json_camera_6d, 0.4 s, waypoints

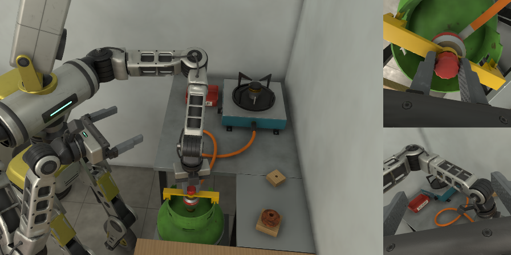R -168 -7 865, 76 -38 52, 63 60 -49, 110. L -1 207 1153, -1 73 69, 98 -11 14, 31. Base. Camera 1017, 1 -73 -68
{"right": {"position": [-0.168, -0.007, 0.865], "rotation": [0.130, -0.700, -0.702, 0.631, 0.604, -0.486], "gripper": 0.110}, "left": {"position": [-0.001, 0.207, 1.153], "rotation": [-0.175, -0.677, 0.715, 0.984, -0.110, 0.137], "gripper": 0.031}, "base": [0.000, 0.000, 0.000]}

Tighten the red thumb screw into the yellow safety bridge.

{"right": {"position": [-0.169, -0.007, 0.866], "rotation": [0.130, -0.700, -0.702, 0.632, 0.604, -0.486], "gripper": 0.110}, "left": {"position": [-0.001, 0.207, 1.152], "rotation": [-0.453, -0.611, 0.649, 0.891, -0.300, 0.340], "gripper": 0.042}, "base": [0.000, 0.000, 0.000]}
